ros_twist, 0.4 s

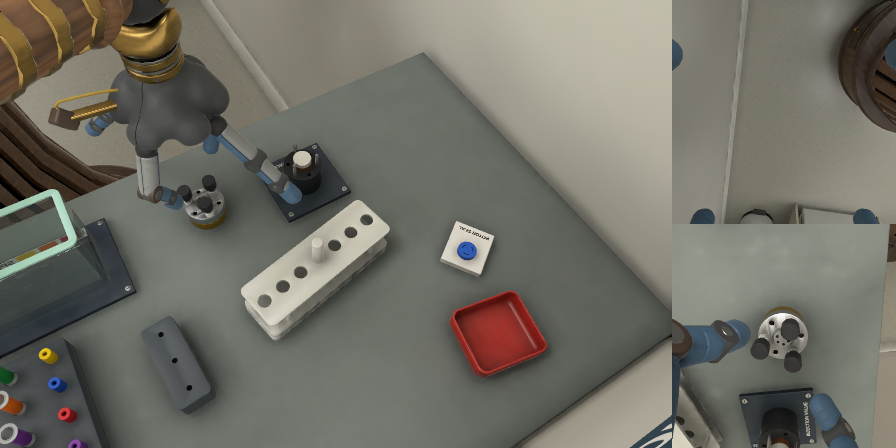R 484 -188 114, 0 0 -100, 30 95 0, 77, tips 0 -50 182, 145 0 158, 0 47 183, -146 0 158. L 467 357 110, 0 0 -100, 0 -100 0, 195, tips 0 110 179, 110 0 179, 0 -110 179, -110 0 179. Base. Camera 688 -595 688, -1 50 -86, 100 6 2

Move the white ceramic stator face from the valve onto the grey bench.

right_twist: {linear: {x: 0.020, y: 0.009, z: 0.000}, angular: {x: 0.00, y: 0.00, z: 0.20}}
right_gripper: {position: 0.058}
right_thumb: {thumb_x: 0.000, thumb_y: 0.020, thumb_z: -0.026}
right_index: {index_x: 0.000, index_y: 0.000, index_z: 0.000}
right_middle: {middle_x: 0.000, middle_y: -0.006, middle_z: -0.034}
right_ring: {ring_x: 0.000, ring_y: 0.000, ring_z: 0.000}
left_twist: {linear: {x: 0.000, y: 0.000, z: 0.000}, angular: {x: 0.00, y: 0.00, z: 0.00}}
left_gripper: {position: 0.195}
left_thumb: {thumb_x: 0.000, thumb_y: 0.000, thumb_z: 0.000}
left_index: {index_x: 0.000, index_y: 0.000, index_z: 0.000}
left_middle: {middle_x: 0.000, middle_y: 0.000, middle_z: 0.000}
left_ring: {ring_x: 0.000, ring_y: 0.000, ring_z: 0.000}
cmd_vel: {linear: {x: 0.000, y: 0.000}, angular: {z: 0.000}}
